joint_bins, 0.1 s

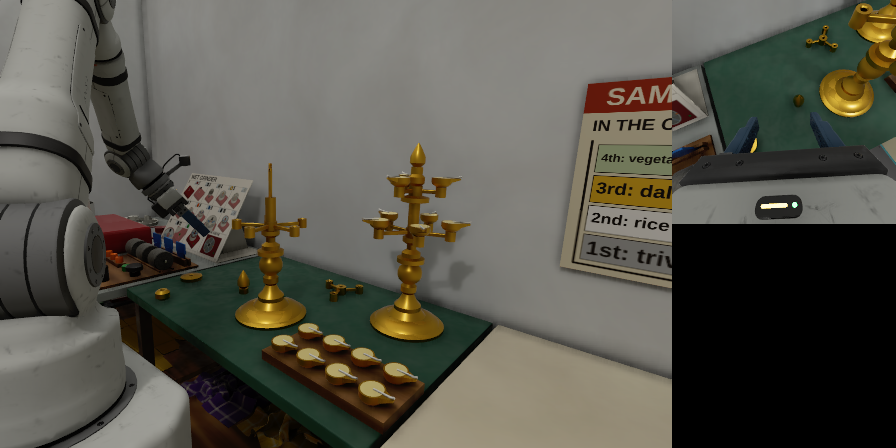R joints -56 29 108 -56 51 120, 472 360 174, 59 -27 -76, -41 -91 1, 74. Torso joints 449. Camera -26 -438 369, 78 59 -20, 61 -79 3

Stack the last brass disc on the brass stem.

127 139 117 128 127 126 172 128
